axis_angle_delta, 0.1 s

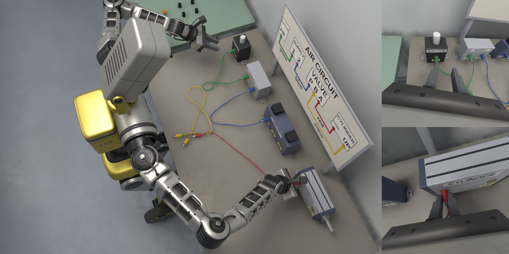R 550 -418 58, 63 -1 -78, -2 -100 0, 14. L 487 255 138, 75 -27 -60, -33 -94 0, 30. Base. Camera 101 -599 1364, 11 39 -91, 94 -35 -4

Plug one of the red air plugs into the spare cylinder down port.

right position: -0.1 0.0 0.0; rotation: 0.02 -0.01 1.00 0.1; gripper: 3.0
left position: 0.0 0.0 0.0
base: 0.0 0.0 0.0
